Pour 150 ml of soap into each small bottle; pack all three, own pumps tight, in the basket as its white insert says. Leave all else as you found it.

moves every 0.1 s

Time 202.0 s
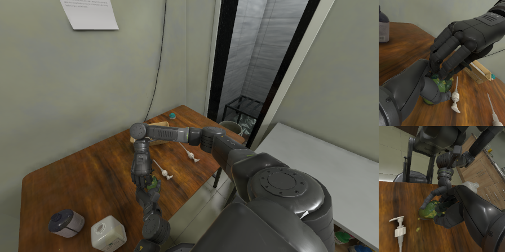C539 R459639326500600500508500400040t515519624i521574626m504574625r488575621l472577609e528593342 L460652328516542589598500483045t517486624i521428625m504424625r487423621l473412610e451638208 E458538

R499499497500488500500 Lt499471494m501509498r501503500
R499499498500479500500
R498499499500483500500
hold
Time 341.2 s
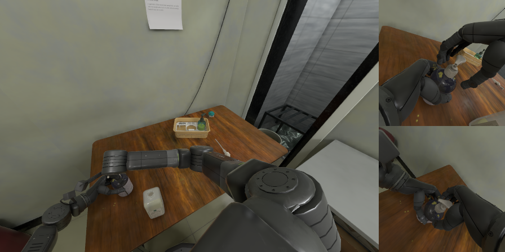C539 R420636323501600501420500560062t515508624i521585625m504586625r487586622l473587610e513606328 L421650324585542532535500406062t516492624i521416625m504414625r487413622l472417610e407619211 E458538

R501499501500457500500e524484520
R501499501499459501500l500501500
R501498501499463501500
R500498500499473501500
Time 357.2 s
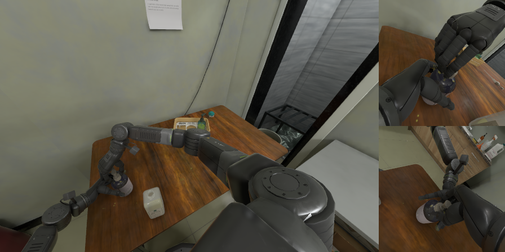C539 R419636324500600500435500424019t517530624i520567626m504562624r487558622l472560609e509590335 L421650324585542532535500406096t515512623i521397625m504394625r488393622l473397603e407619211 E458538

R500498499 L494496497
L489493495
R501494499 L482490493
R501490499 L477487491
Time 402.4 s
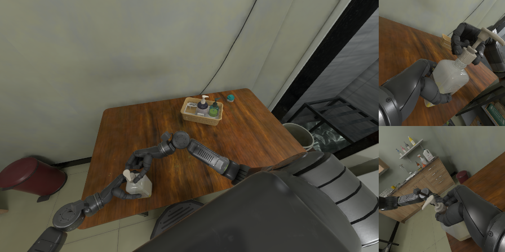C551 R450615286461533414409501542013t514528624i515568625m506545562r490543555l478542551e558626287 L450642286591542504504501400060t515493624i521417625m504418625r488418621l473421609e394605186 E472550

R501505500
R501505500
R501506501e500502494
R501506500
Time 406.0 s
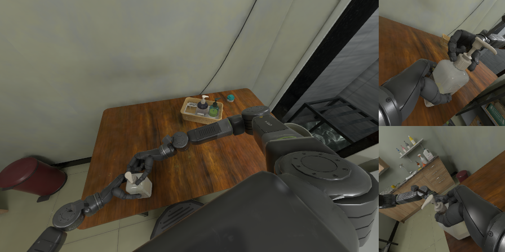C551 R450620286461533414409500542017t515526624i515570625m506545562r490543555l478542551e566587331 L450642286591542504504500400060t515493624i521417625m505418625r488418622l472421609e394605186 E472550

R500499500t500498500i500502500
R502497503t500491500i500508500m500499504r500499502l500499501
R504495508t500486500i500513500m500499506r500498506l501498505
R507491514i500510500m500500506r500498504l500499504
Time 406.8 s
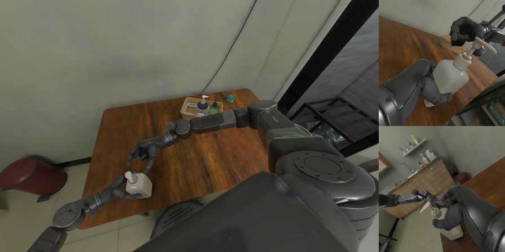C551 R453613295464536414407498538038t515510624i515583625m506544573r490539563l479539558e569582333 L449642286591542504504500400060t515493624i521417625m505418625r488418622l472421609e394605186 E472550

R496468510512489501500t500489500i500512500r500500502e487473514
R492467506513487501500
R491465504514486501500r500501501
R490464503515486501500r500501501
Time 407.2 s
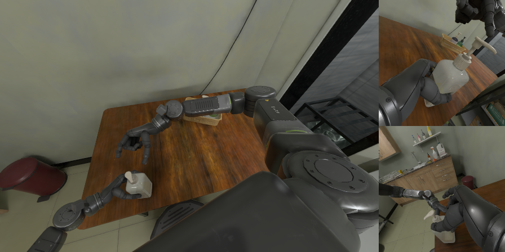C551 R451598298480553418402491518054t515500624i515594625m506543574r490540565l478539559e563571338 L449642286591542504504500400060t515493624i521417625m505418625r488418622l472421609e394605186 E472550

R491465502515486501500
R492465502514486501500e476470509
R494466501514485502500
R498468499513485502500
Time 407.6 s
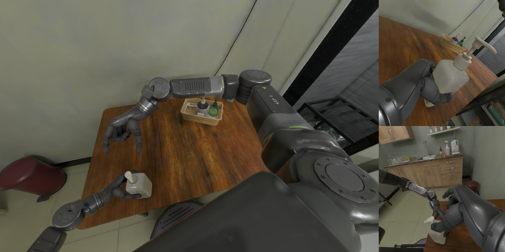C551 R448585299495569427401488496054t515499624i515594625m506543574r490540566l478539559e553559342 L450641286591542504504500400060t515493624i521417625m505418625r488418622l472421609e394605186 E472550

R502469496512484503500
R507472493510483504500
R510474491509482504500
R512475490509482504500e488484500
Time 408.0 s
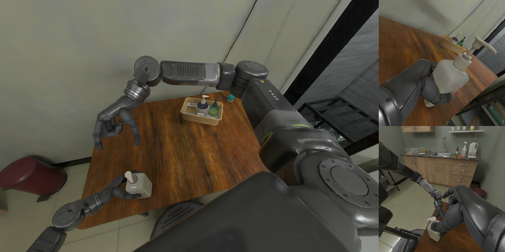C551 R452575297507578438406486470055t515499624i515594625m506543574r490540566l478539559e547553342 L450641286591542504504500400060t515493624i521417625m505418625r488418622l472421609e394605186 E472550

R513474489509482505500e490482500
R514475489508483505500
R514476488508483505500
R514476488509482505500
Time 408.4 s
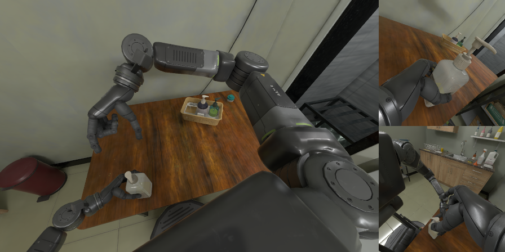C551 R457565293515586451417484447055t515499624i515594625m506543574r490540566l478539559e544546342 L450641286591542504504500400060t515493624i521417625m505418625r488418622l472421609e394605186 E472550

R513480489509482506500
R509490490509483506500
R504503490509483507500
R498519492510483507500e483503498
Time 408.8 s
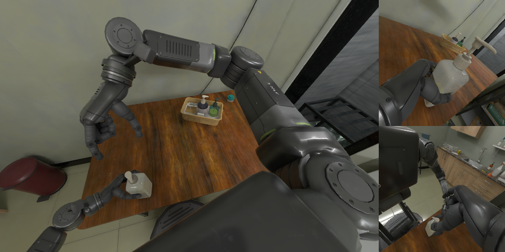C551 R460564289517593467433486427055t515499624i515594625m506543574r490540566l478539559e539543342 L450642286591542504504500400060t515493624i521417625m505418625r488418622l472421609e394605186 E472550

R494533493510484508500e484508498
R491543494510485508500e484515498
R489548494510485509500e482519497
R488550494510485509500e481521496
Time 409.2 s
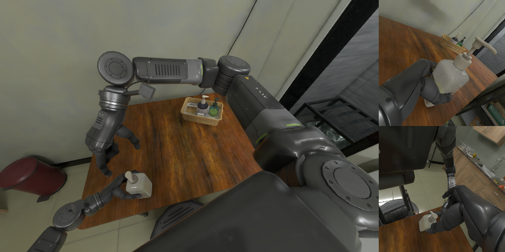C551 R455581288511598484452491413055t515499624i515594625m506543574r490540566l478539559e532549341 L450642286591542504504500400060t515493624i521417625m505418625r488418622l472421609e394605186 E472550

R488549494510485509500e484519496
R490545495509486508500
R492537496508488507500
R494527497506492505500
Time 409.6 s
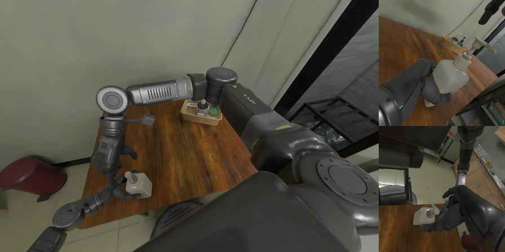C551 R451599286503600497470498405055t515499624i515594625m506543574r490540566l478539559e526556339 L450642286591542504504500400060t515493624i521417625m505418625r488418622l472421609e394605186 E472550

R497518498504495504500
R499508499
hold
hold
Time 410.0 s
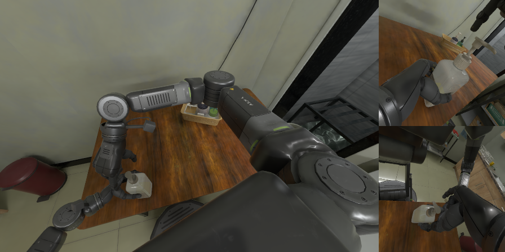C551 R450602286501600500473500404055t515499624i515594625m506543574r490540566l478539559e524558339 L450642286591542504504500400060t515493624i521417625m505418625r488418622l472421609e394605186 E472550

hold
hold
hold
hold
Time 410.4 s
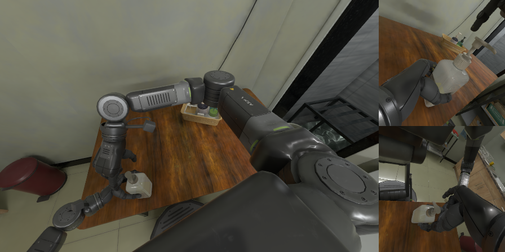C551 R450602286501600500473500404055t515499624i515594625m506543574r490540566l478539559e524558339 L450642286591542504504500400060t515493624i521417625m505418625r488418622l472421609e394605186 E472550

hold
hold
Rt500497500i502503500m499501511r500499505l501499501
Rt500493500i504508500m498513534r499501525l502497513
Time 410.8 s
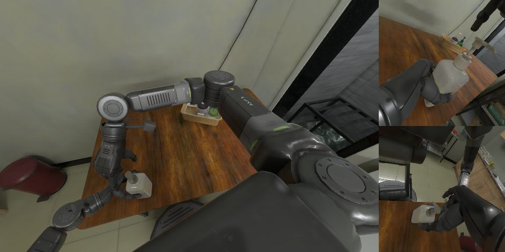C551 R450602286501600500473500404057t515498624i516596625m506543581r490539569l479539560e524558339 L450642286591542504504500400060t515493624i521417625m505418625r488418622l472421609e394605186 E472550

Rt500490499i505510499m498544547r496527550l499509538
Rt500492499i504507499m499558537r497558549l493541547
Rt500495499m500543516r498559529l491565528
Rm500523502r501536507l492553506
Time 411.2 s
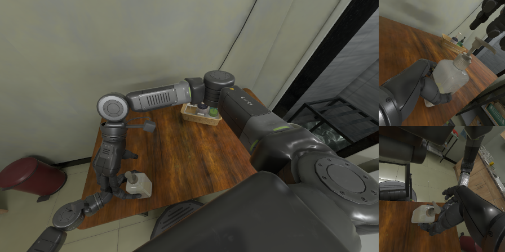C551 R450602286501600500473500404096t515488623i520605624m504598625r487595623l472587609e524558339 L450642286591542504504500400060t515493624i521417625m505418625r488418622l472421609e394605186 E472550

Rm500510500r501517498l499525495
Rm500507500r500509498l501507497 Lt500469495m500509498r500505499l501501500
R501500500500499500500t500505501i500491501m500491500r500497499l502493503
R501502500t500511501i500485501r500489500l501494503
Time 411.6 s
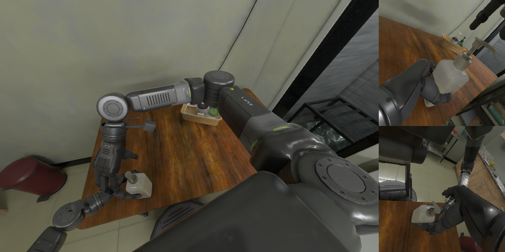C551 R450602286501600500474500404094t515491624i520600625m504600626r488601622l472597606e524558339 L450642286591542504504500400060t515493624i521417625m504418625r488418621l473421609e394605186 E472550

R501505500500498500500t500513501i501486501m500489500r500488500l500493503
R502509501500497500500t500513500i501488500m500490500r500489500l500492502
R502512502500497501500t500512500i500490500m500488500r500489500l500490502
R501515502500498501500t500506500i500496500m500489500r500490500
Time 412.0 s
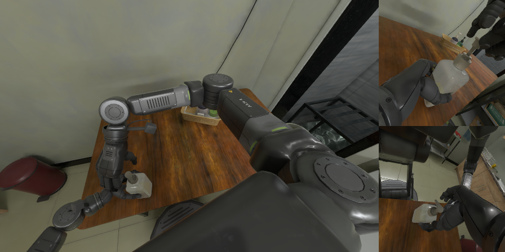C551 R450606286500600500477500403063t515507624i521584625m504585625r488586622l472586609e524560338 L450642286591542504504500400060t515493624i521417625m504418625r488418621l473421609e394605186 E472550

R501515502500498500500t500506500i500496500m500495500r500495500
R501515501t500501500i500499500m500500499r500498500e499504499
R501514500t500514499i500492499m500497499
R501514500t500502500i500499500m500499500
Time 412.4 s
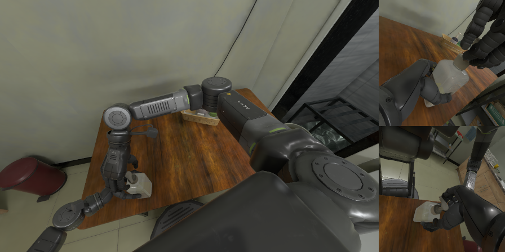C551 R450613287501600500478500402050t515515624i521579625m504581625r488582622l472584609e524563338 L450642286591542504504500400060t515493624i521417625m504418625r488418621l473421609e394605186 E472550

R501513500t500511499i500495500m500496500
R501511500t500496500i500503500m500501500
R501508500i500502500m500501500
R501506500
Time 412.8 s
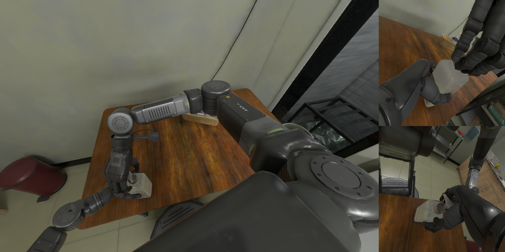C551 R450617286500600500478500402052t515514624i521581625m504581625r488582622l472584609e524566337 L450642286591542504504500400060t515493624i521417625m504418625r488418621l473421609e394605186 E472550

R501503500
R501501500
hold
Rt500506500i500494500m500495500r500494500l500495500
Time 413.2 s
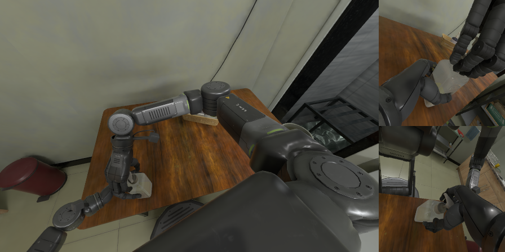C551 R450618286500600500478500402054t515513624i521581625m504581625r488582622l472584609e524566337 L450642286591542504504500400060t515493624i521417625m504418625r488418621l473421609e394605186 E472550

Rt500512500i500489500m500489500r500489500l500489500
Rt500512500i500488500m500488500r500488500l500489500
Rt500510500i500490500m500489500r500489500l500489500
Rt500502500i500495500m500495500r500494500l500495500
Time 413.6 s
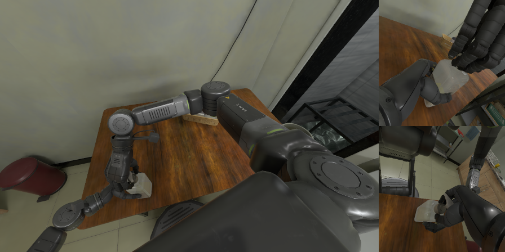C551 R450618286500600500478500402028t515525624i521568626m504568625r488568622l472570609e524566337 L450642286591542504504500400060t515493624i520417625m504418625r488418621l473421609e394605186 E472550

Rt500502500i500501500m500496500r500496500l500496500
Rt501508498i500494498m500498499r500496500l500496500 Lt499469495i500517498l499501500
Rt503531489i499481494m500492497r500496500l500495500
Rt504539483i499476492m500489496
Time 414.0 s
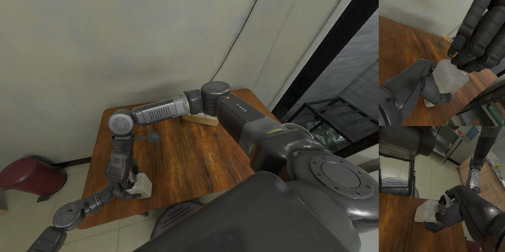C551 R450618286500600500478500402024t516529623i521568625m504567625r488563622l472565609e524566337 L450642286591542504504500400060t515493624i521417625m504418625r488418621l472421609e394605186 E472550

Rt504535485i499478493m500489496
R501499500500508501500t503532487m501488496r500498500l501498500
R502499500500523500500t502526489i499479493m501489496
R502499501501536500500t502520493i499484496m501492498
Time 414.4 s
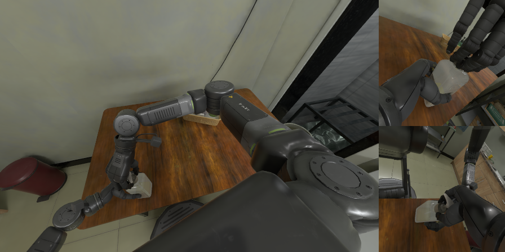C551 R450618286501600500459500409023t514529623i522567625m504567625r488561622l473563609e527566338 L450642286591542504504500400060t515493624i521417625m504418625r488418621l472421609e394605186 E472550

R502499501501542500500t502515496i498487497m500494498e526487509
R502500500500544501500t503512496i498489497e522490506
R502500499500545500500t503510497i498490497m500495498e520512501
R502500499500544500500t503507499i499492498e515540492
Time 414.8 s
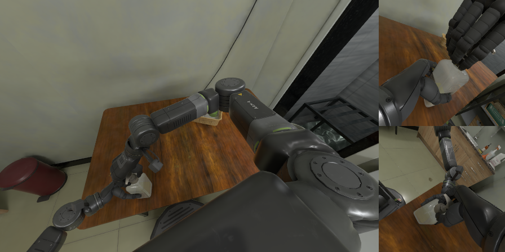C551 R450618286500600500415500448024t514528624i521567626m504567625r488561622l473563609e536565340 L450642286591542504504500400060t515493624i521417625m504418625r488418621l472421609e394605186 E472550

R502500500500547500500t502508498i499492498e508548488 L501500500
R502500501500550500500t503516496i499489497m501494498
R501500501501552500500t503521493i499486496m501492498
R500500500501553500500t503522493i499485496
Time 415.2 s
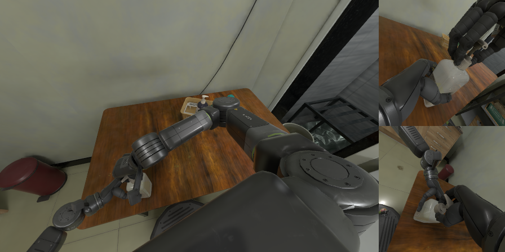C551 R450618286500600500401500513024t515528624i521567625m504566625r488561622l473563609e535581335 L450641286591542504504500400060t515493624i521417625m504418625r488418621l472421609e394605186 E472550

R500500500501541500500
R500499500500522500500m500492497
Rt502518494i499486496m500493497
Rt502515496i499488497
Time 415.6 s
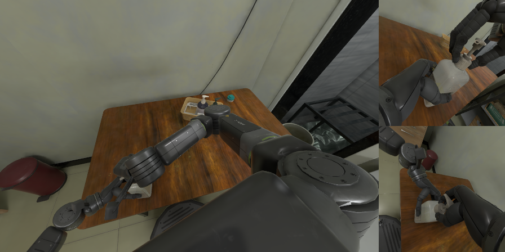C551 R450618286500600500409500541024t515528624i521567626m504566625r488561622l473563609e528586331 L450641286591542504504500400060t515493624i521417625m504418625r488418621l472421609e394605186 E472550

Rt502512497i500490497m500495498
R501500501501504500500t501510498i500491498
R501500500500520500500t501509498i500492498m500496499
R501500500500533500500t501506499i499495499m500497499 Lt498469495l501500500
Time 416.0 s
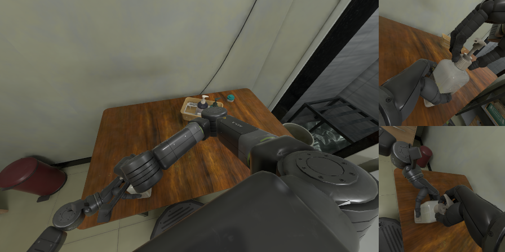C551 R450618286500600499417500556024t515527624i522567626m504566625r488561622l473563609e525588329 L450641286591542504504500400060t515493624i521417625m504418625r488418621l472421609e394605186 E472550

R501500500500526500500t500502500i499498500m500499500
R501500500t501500500i500501500m500501500r500501500l500501500
Rt500499500i500501500m500502500r500502500l500502500 Li500516498l500502500
Rt500499500i500502500m500502500r500503500l500503500
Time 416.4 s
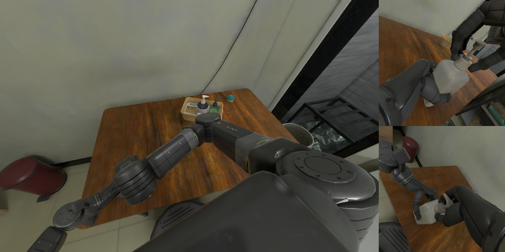C551 R451618286500600500427500569028t515526624i522569626m504568625r488562622l473564609e520591326 L450641286591542504504500400060t515493624i521417625m504418625r488418621l473421609e394605186 E472550

Rt500498500i500502500m500503500r500503500l500503500
Rt500494500i500506500m500506500r500508500l500508500
Rt500489500i499511499m500511500r500516500l500514500
Rt500485500i499516499m500515500r500515500l499520500
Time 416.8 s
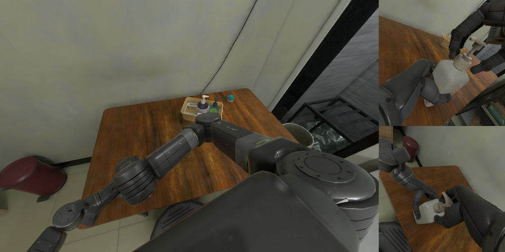C551 R451618286500600500427500568044t515518624i521578626m504577626r488575622l473576610e520591326 L450642286591542504504500400060t514493624i521418625m504418625r488418621l473421609e394605186 E472550

Rt500484500i500515499m500516500r500519500l500520498
Rl500512498 Lt500469496l500501500
Ri500504500
hold
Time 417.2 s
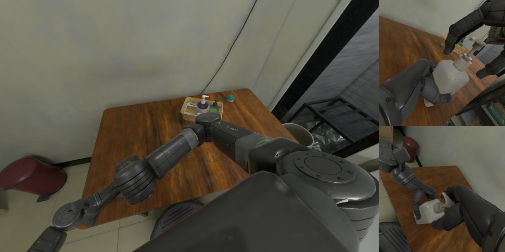C551 R451618286500600500427500568070t515505624i521590625m503590625r488589622l472592608e520591326 L450642286591542504504500400060t514493624i521418625m504418625r488418621l473421609e394605186 E472550

Rt500499500
R500499501500496500500
R500499501500482500500
R501499502500466500500e529482520
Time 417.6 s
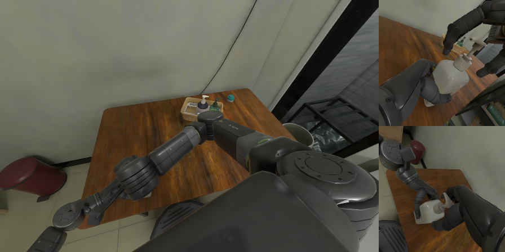C551 R450618286500600500417500556071t515504624i521590625m503590625r488590622l472592608e522590327 L450642286591542504504500400060t514493624i521418625m504418625r488418621l473421609e394605186 E472550

R502500502500454500500 Lt501469496
R502500502499447500500
R501500502499445500500
R500498502499445501500e519463518
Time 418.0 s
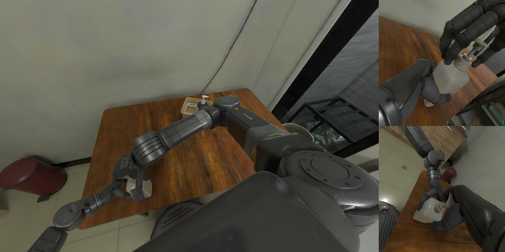C551 R450619286501600501401501488071t515504624i521590625m504590625r488590622l472592608e536580335 L450642286591542504504500400060t514493624i521418625m504418625r488418621l473421609e394606186 E472550

R499498501499448501500
R499498502499452501500
R499499502499453500500 Lt502469496m500508499
R500499501499452500500
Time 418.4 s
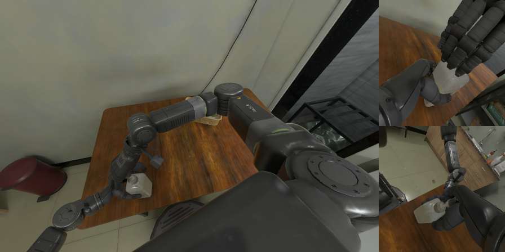C551 R450618287501600501430501428071t515504624i521590625m504590625r488590622l472592608e535569339 L450642286591542504504500400060t515493624i521418625m504418625r488418621l473421609e394605186 E472550

R500499500499450500500
R500499500499446500500
R499499500499444500500
R499499499499443501500
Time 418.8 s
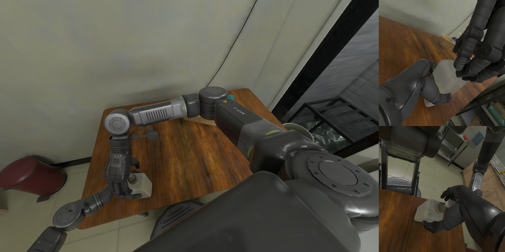C551 R449618286500600500497500400071t515504624i521590625m504590625r488590622l472592608e522570335 L450642286591542504504500400060t515493624i521418625m504418625r488418621l473421609e394605186 E472550

R500499499500443501500e451487481
R500499499500443500500
R500499500501445500500e454484476
R501500499500450500500
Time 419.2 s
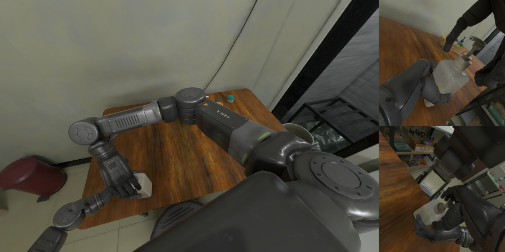C551 R449618286500600500568500426071t515504624i521590625m504590625r488590622l472592608e503566327 L450642286591542504504500400060t515493624i521418625m504418625r488418621l473421609e394605186 E472550

R501499500501460500500
R501500499500475500500
R501500500501488500500
R501500501500495500500
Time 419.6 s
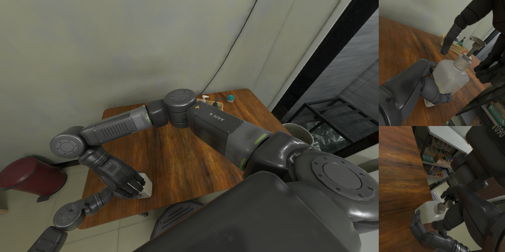C551 R449618286500600500587500451071t515504624i521590625m504590625r488590622l472592608e496564322 L450642286591542504504500400060t515493624i521418625m504418625r488418621l473421609e395605186 E472550

hold
R501499500
hold
R501499500
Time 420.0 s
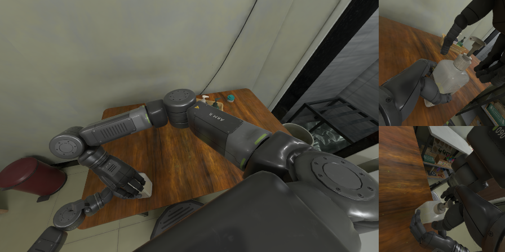C551 R449618286500600500588499452071t515504624i521590625m504590625r488590622l472592608e496564322 L450642286591542504504500400060t515493624i521418625m504418625r488418621l473421609e394605186 E472550

hold
Rt500502500i500498500m500498500r500499500l500496501
R501499500501502501500t500507500i500492500m500493500r500494500l500489501
R502500500501504501500t500512500i500487500m500488500r500489500l500485501
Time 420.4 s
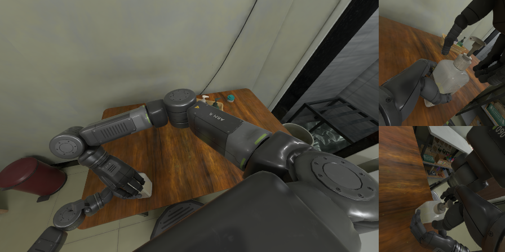C551 R449618286500600500587500451063t515508624i521585625m504586626r488586622l472584609e496564322 L450642286591542504504500400060t515493624i521418625m504418625r488418621l473421609e394605186 E472550

Rt500512500i500488500m500488500r500489500l500487500
R502500500500503500500t500511500i500488500m500488500r500488500l500488500
R501499501500514500500t500510500i500488500m500487500r500488499l500495500e507499506
R501499501500529500500t500509500i500490500m500493500r500489499l500495500
